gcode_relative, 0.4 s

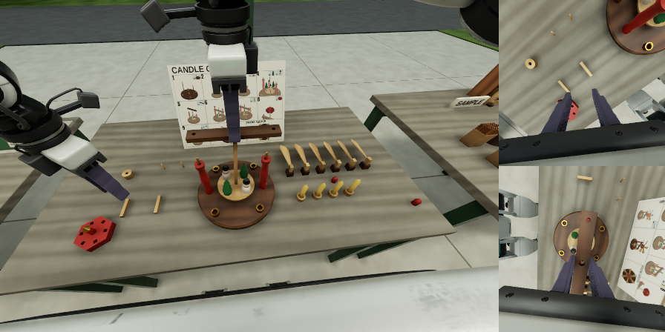R 435 -2 262, 0 0 -100, 100 0 0, 29. L 381 300 148, 0 0 -100, -49 -87 0, 46. Base. Head -6 52. Camera 145 -7 499, 62 -6 -78, -10 -100 0

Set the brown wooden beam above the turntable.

T1 G91 G1 X0.5 Y-0.7 Z-8.1 A0.0 B0.0 C0.0 S0.0
